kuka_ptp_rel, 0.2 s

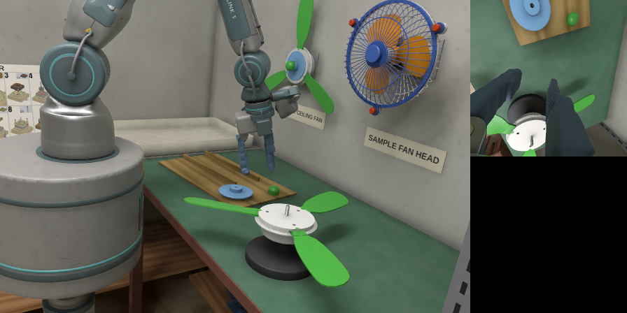R joints 9 22 135 25 8 71, 472 -57 158, 28 2 -96, 93 -25 27, 48. Torso joints 255. Camera 34 -916 481, 36 88 -31, 93 -34 10

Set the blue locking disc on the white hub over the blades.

PTP_REL {A1 -5.60, A2 2.50, A3 -3.17, A4 -6.28, A5 4.84, A6 10.11}
